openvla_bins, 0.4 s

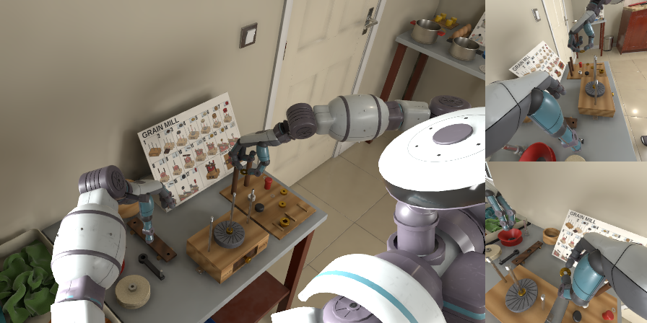R 5 32 1483, -28 88 39, -83 -42 36, 9, tips 25 36 134, 26 76 136, 9 55 82. L -232 161 1297, 20 79 58, -27 61 -74, 113, tips 21 9 153, 30 -124 154, 5 -125 155. Base. Camera 1992, 11 -75 -65

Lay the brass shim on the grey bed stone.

115 149 62 123 169 164 0 128 128 128 128 128 128 128 128 128 128 128 128 128 128 128 242 128 128 128 128 128 128 128 128 128 128 128 128
